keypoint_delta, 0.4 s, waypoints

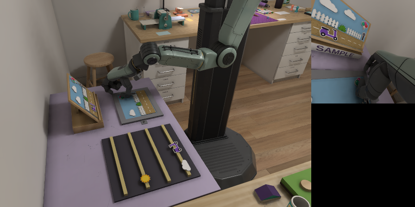R -177 573 852, -13 99 4, -95 -14 28, 18, tips 22 30 128, 23 83 131, 8 52 90, -13 48 80. Base. Camera 577, 0 59 81, 100 1 0

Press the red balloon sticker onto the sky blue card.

R499497499505501500497500503t501499502m500500499r500500499 B500500500
